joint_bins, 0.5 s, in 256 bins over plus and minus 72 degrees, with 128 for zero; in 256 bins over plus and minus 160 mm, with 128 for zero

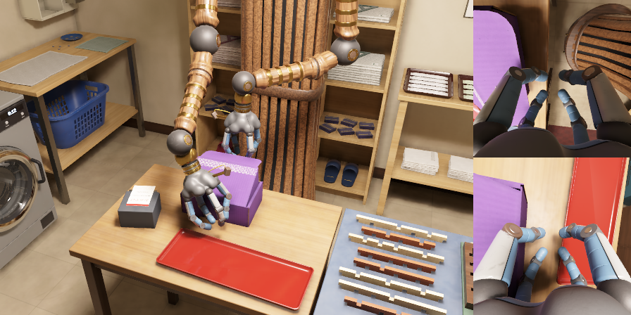R joints -22 25 15 41 26 -55 28, 685 40 56, 14 49 -86, 84 -52 -16, 45, tips 0 -32 179, 33 0 179, 0 33 179, -32 3 178. L joints -51 -12 7 100 -2 -85 94, 367 0 116, 8 1 -100, -65 -75 -6, 43, tips 0 32 179, 28 3 177, -3 -30 178, -32 0 179. Torso joints 724. Base. Camera 1697 537 1026, -78 -32 -54, -38 92 0

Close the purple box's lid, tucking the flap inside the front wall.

128 128 128 129 128 128 128 59 128 128 128 128 128 128 128 128 128 129 126 128 135 143 137 110 138 118 111 59 128 128 128 131 127 129 130 128 129 128 128 128 128 128 128 128
